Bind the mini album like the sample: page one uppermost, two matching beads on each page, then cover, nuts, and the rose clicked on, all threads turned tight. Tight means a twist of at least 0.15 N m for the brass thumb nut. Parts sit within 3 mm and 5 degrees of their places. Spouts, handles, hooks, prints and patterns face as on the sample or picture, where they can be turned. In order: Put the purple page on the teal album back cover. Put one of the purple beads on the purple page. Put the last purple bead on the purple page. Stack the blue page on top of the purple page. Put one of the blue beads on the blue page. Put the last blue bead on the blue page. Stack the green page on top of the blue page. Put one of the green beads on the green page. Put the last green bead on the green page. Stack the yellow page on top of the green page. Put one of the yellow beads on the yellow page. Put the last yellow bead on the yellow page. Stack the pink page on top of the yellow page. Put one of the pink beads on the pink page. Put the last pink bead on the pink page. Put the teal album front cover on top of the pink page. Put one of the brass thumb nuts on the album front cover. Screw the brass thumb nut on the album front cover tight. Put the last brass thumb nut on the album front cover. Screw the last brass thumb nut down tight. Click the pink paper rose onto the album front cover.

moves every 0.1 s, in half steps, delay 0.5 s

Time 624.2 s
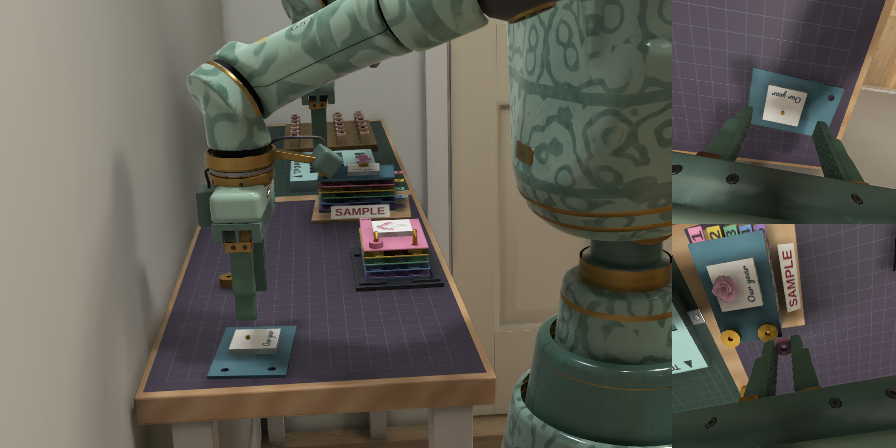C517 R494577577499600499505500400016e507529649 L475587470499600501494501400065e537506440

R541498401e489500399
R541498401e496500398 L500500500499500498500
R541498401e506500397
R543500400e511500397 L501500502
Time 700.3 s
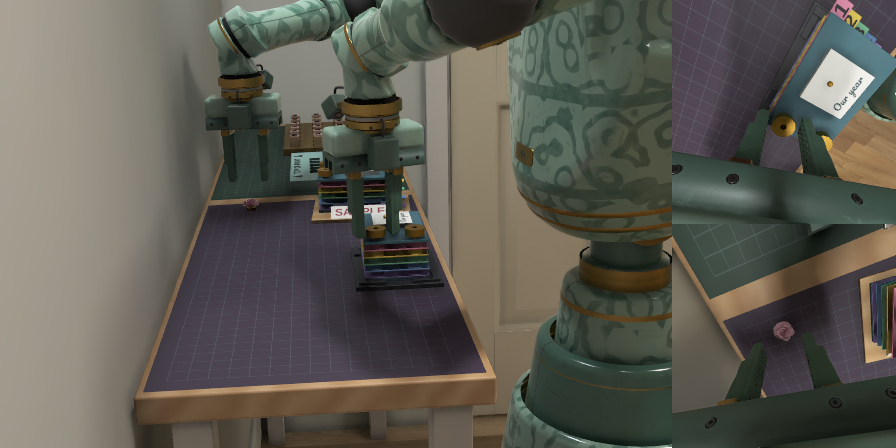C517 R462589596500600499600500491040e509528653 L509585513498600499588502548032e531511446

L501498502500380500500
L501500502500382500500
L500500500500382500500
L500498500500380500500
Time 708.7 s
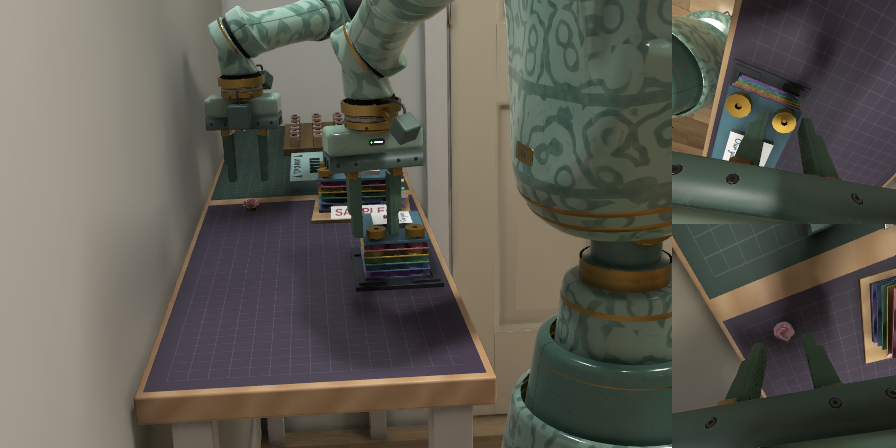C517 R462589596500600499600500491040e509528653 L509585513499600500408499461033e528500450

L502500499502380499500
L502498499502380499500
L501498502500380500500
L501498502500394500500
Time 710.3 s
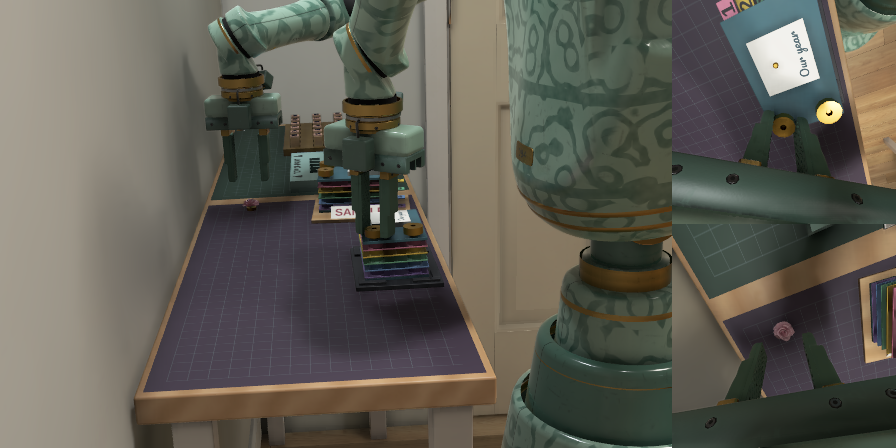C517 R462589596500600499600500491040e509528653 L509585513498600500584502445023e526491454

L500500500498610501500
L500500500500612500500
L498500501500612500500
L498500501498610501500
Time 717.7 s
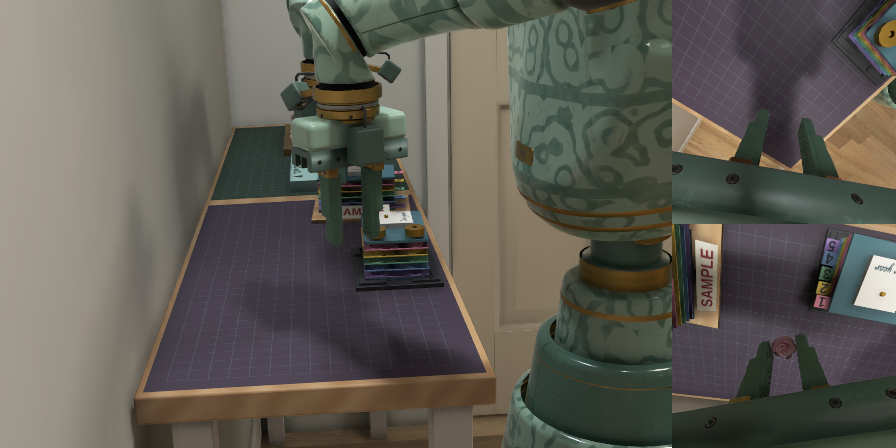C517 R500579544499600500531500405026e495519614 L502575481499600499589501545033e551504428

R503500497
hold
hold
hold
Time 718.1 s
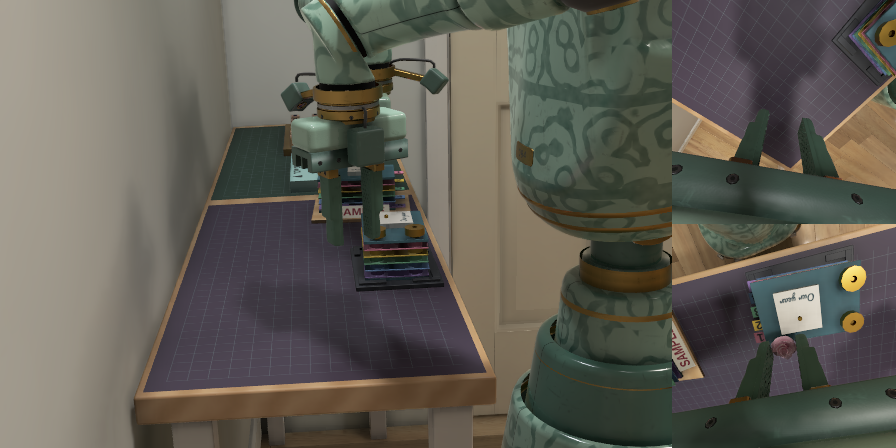C517 R510578530499600500500500400026e496517601 L502575481499600499589501545033e551504428

hold
R500500503
hold
hold
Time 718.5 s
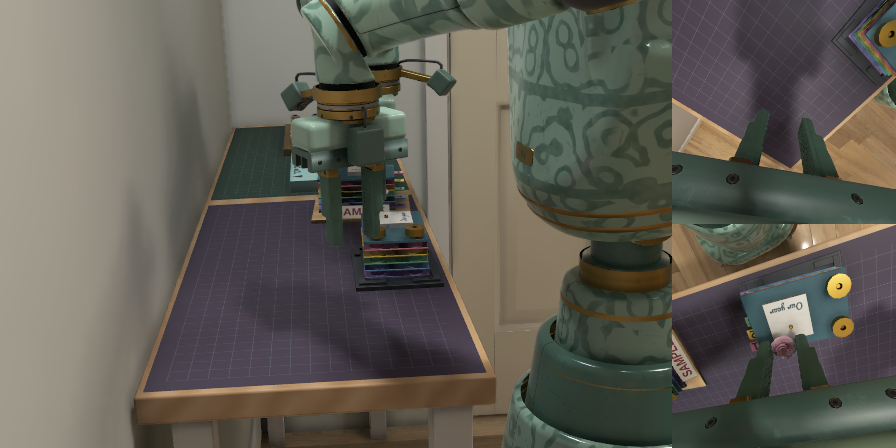C517 R511578529499600500498500400026e496517600 L502575481499600499589501545033e551504428

hold
R509506489
R517512483498498501500
R514516485
R508516493
R503514497
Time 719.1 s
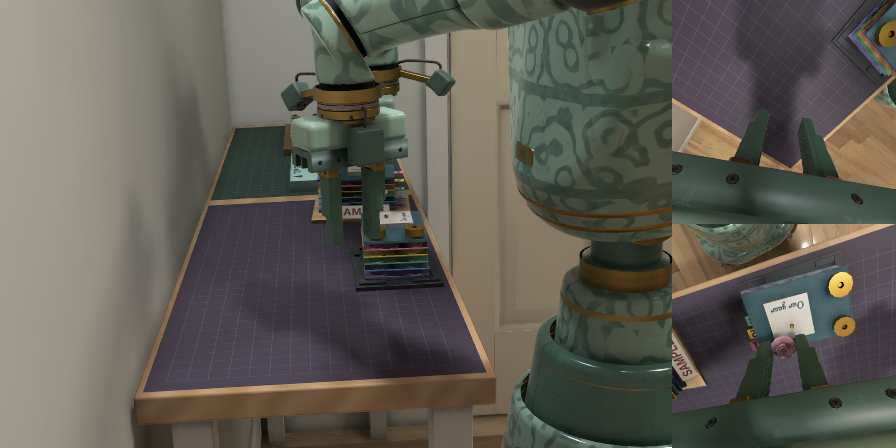C517 R511578529499600500498500400026e496517601 L502575481499600499589501545033e551504428

R502512499
hold
hold
R501504502500500500490
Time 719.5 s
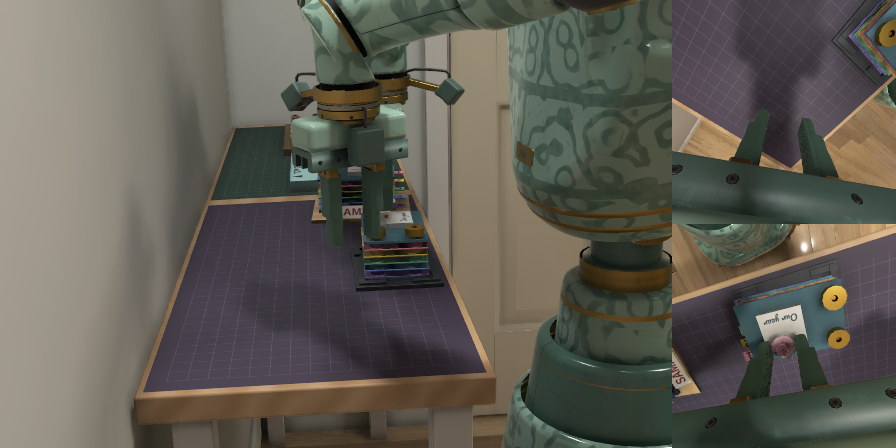C517 R513582527499600499499499400026e497519598 L502575481499600499589501545033e551504428

R501506502
hold
R501508502
R500508500
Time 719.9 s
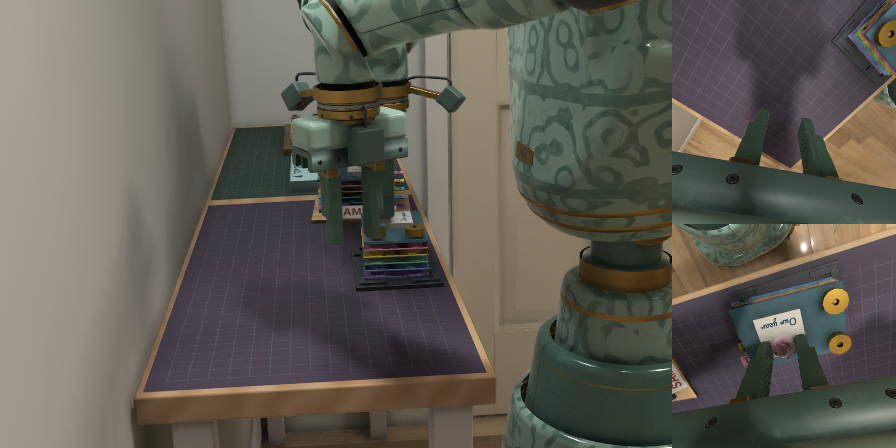C517 R513583526499600499499499400026e497520597 L502575481499600499589501545033e551504428

R500510500
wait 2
R501508502
R501506502
R501502502
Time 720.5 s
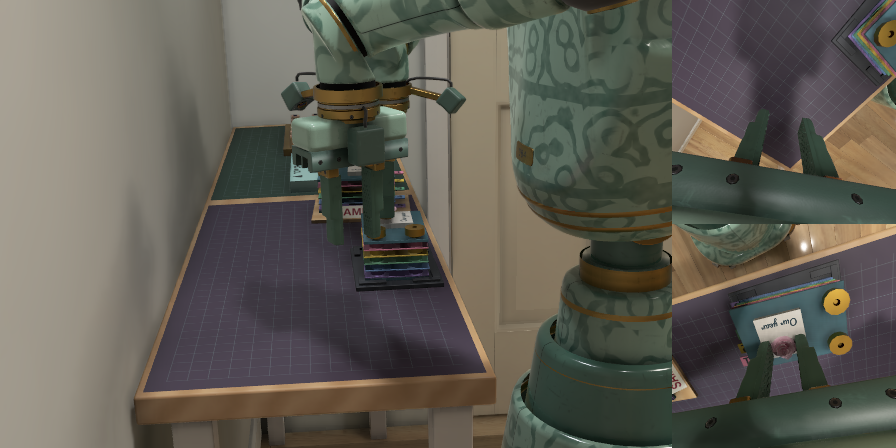C517 R513583526499600499499499400025e497520597 L502575481499600499589501545033e551504428

R500500500
R500496500
R500494500
hold
R501496502
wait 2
R500500500
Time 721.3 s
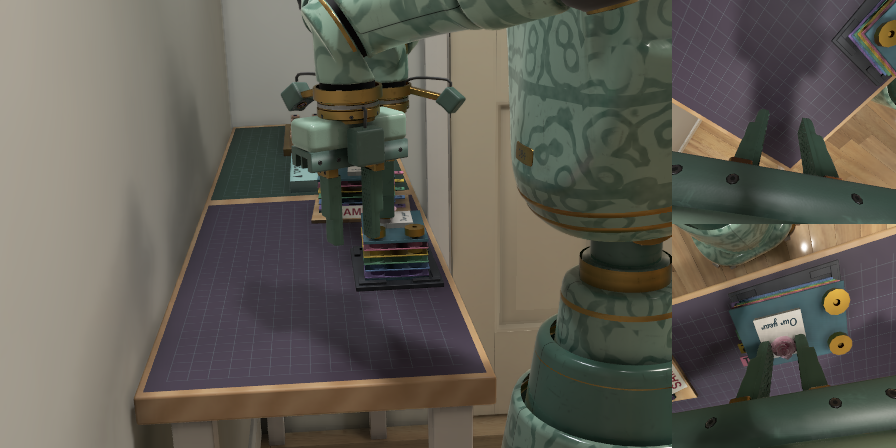C517 R513583526499600499499499400025e497520597 L502575481499600499589501545033e551504428

R500502500500500500513
hold
R501500502
hold
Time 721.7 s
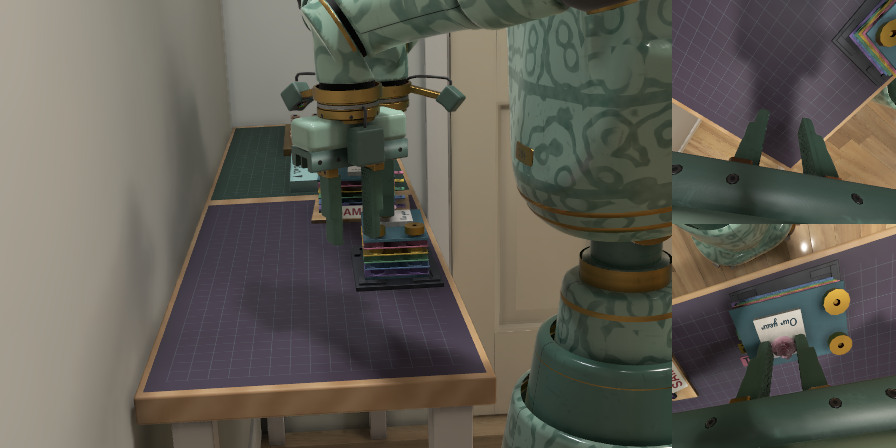C517 R513583527499600499499499400025e497520598 L502575481499600499589501545033e551504428

R501496502
R500478500
R500456500500500500522e494476502
R498430507
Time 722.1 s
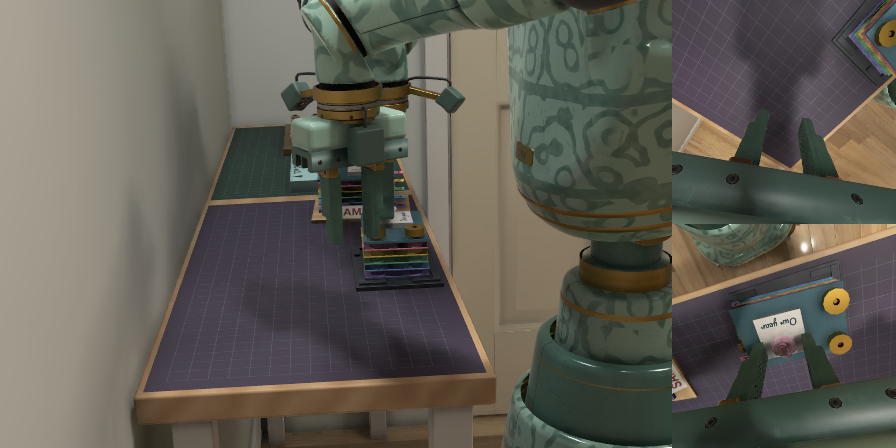C517 R513583527499600499499499400038e497520598 L502575481499600499589501545033e551504428

R493416517
R480420538
R470436563
R462464581e491480587
R460486585e498502589
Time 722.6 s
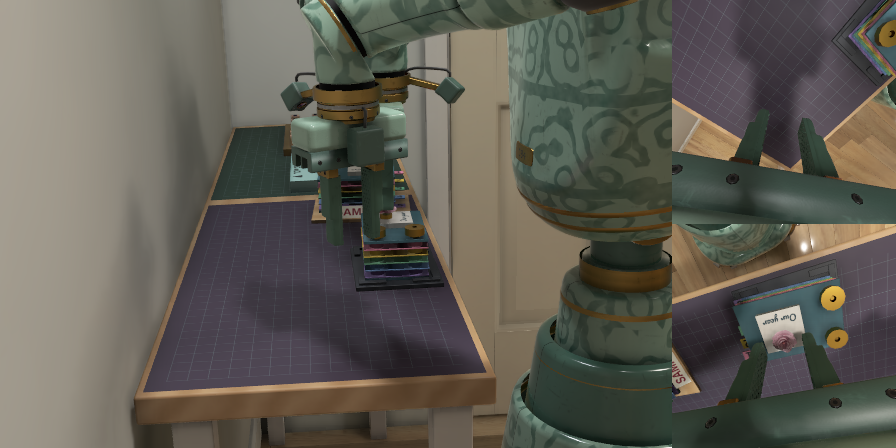C517 R513577527499600499499499400060e496515598 L502575481499600499589501545033e551504428

R467498571
R475500551502500499500
R488502526
hold
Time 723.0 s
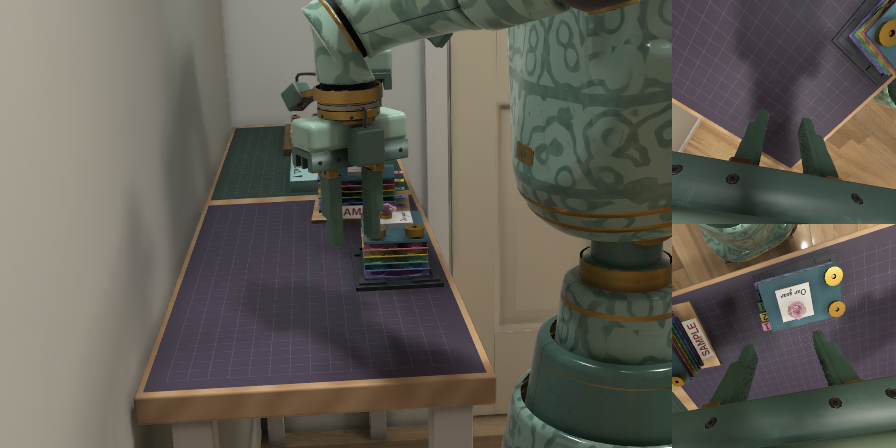C517 R508562536498600499499499400060e493505611 L502575481499600499589501545033e551504428

R501500502
hold
hold
hold
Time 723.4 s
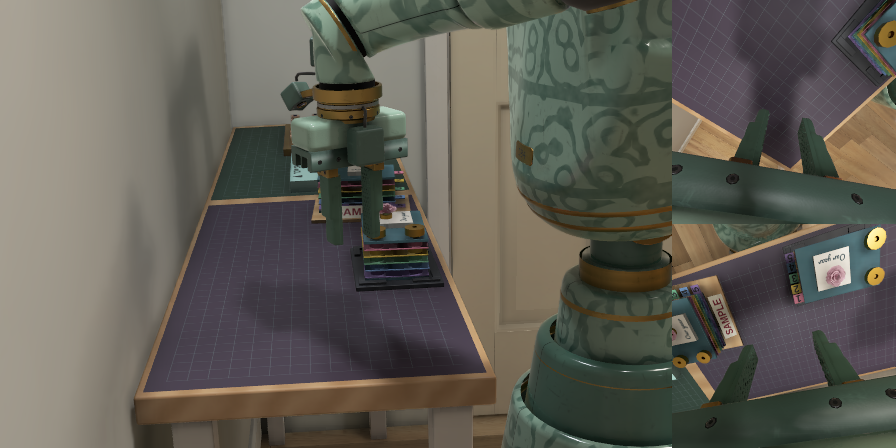C517 R501561550499600499499499400060e494506623 L502575481499600499589501545033e551504428

hold
hold
hold
hold
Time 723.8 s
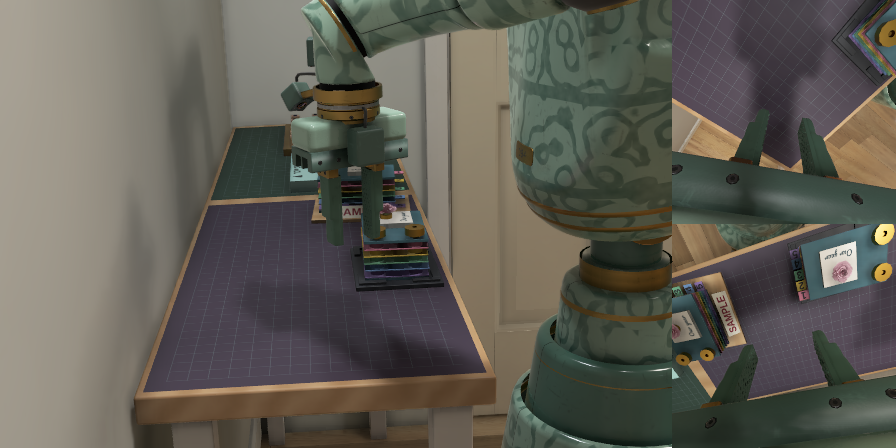C517 R501561550499600499499499400060e494506623 L502575481499600499589501545033e551504428

hold
hold
hold
hold
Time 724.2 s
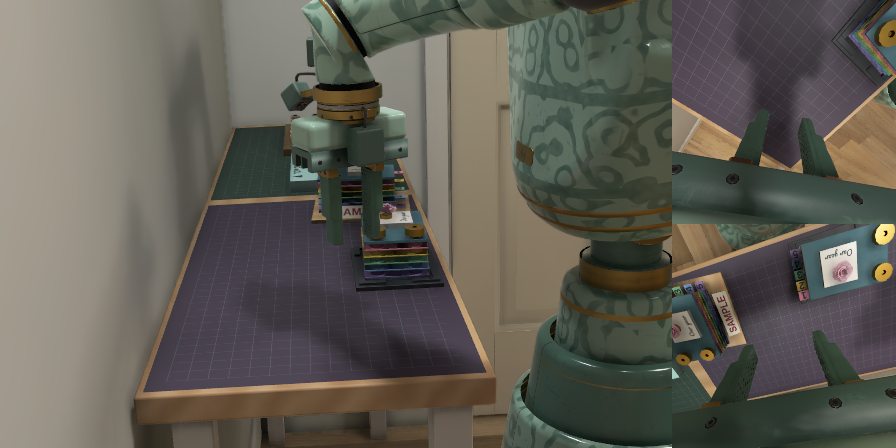C517 R501561550499600500499500400060e494506623 L502575481499600499589501545033e551504428

done
